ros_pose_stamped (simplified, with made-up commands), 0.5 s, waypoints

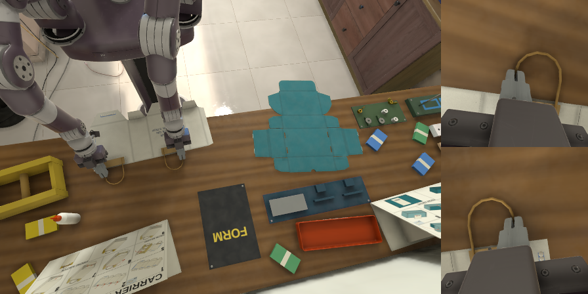R 454 -243 24, 49 3 -87, 1 -100 -3, 2. L 456 72 25, 47 -1 -88, -1 -100 1, 2. Base. Camera 729 96 907, -29 15 -94, 26 96 8
right_pose: {position: {x: 0.4539, y: -0.2434, z: 0.0237}, orientation: {x: -0.967, y: -0.001, z: -0.255, w: 0.016}}
right_gripper: {position: 0.0024}
left_pose: {position: {x: 0.4556, y: 0.0717, z: 0.0247}, orientation: {x: 0.970, y: -0.004, z: 0.244, w: 0.004}}
left_gripper: {position: 0.0024}
base: {forward: 0.0000, left: 0.0000, turn_left: 0.000}

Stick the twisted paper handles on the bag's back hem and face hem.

right_pose: {position: {x: 0.4528, y: -0.2439, z: 0.0161}, orientation: {x: -0.967, y: -0.001, z: -0.256, w: 0.016}}
right_gripper: {position: 0.0005}
left_pose: {position: {x: 0.4552, y: 0.0704, z: 0.0164}, orientation: {x: 0.970, y: -0.003, z: 0.243, w: 0.004}}
left_gripper: {position: 0.0004}
base: {forward: -0.0001, left: 0.0001, turn_left: 0.000}
